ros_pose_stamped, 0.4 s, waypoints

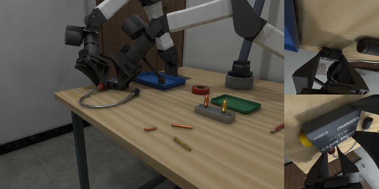R 426 -315 841, 30 50 -81, -32 85 41, 30. L 352 -270 843, 26 -64 -72, 92 40 -2, 60. Camera 807 357 1056, -62 -72 -32, -76 65 -1
right_pose: {position: {x: 0.4263, y: -0.3148, z: 0.8410}, orientation: {x: -0.118, y: 0.944, z: 0.242, w: 0.190}}
right_gripper: {position: 0.0295}
left_pose: {position: {x: 0.3517, y: -0.2700, z: 0.8425}, orientation: {x: 0.506, y: 0.778, z: -0.210, w: 0.306}}
left_gripper: {position: 0.0600}

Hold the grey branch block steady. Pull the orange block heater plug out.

right_pose: {position: {x: 0.4223, y: -0.3185, z: 0.8409}, orientation: {x: -0.142, y: 0.957, z: 0.232, w: 0.102}}
left_pose: {position: {x: 0.3518, y: -0.2700, z: 0.8426}, orientation: {x: 0.507, y: 0.778, z: -0.209, w: 0.307}}
left_gripper: {position: 0.0500}
